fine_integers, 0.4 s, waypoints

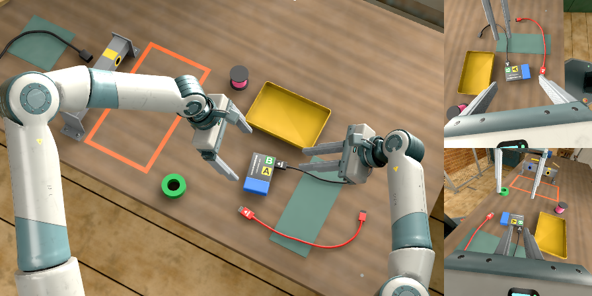R 719 95 112, -29 70 -66, 92 39 1, 30. L 634 232 120, 16 -40 -90, -93 -37 0, 116. Camera 84 -197 1734, 30 27 -92, 61 -79 -3
71925,9465,11222,-13025,-19725,-6003,2971,63408,23223,11997,23558,-15895,5354,11622

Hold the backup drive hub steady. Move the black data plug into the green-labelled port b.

71907,9252,11521,-13030,-19721,-5984,2971,63467,23369,12334,23558,-15892,5328,11622
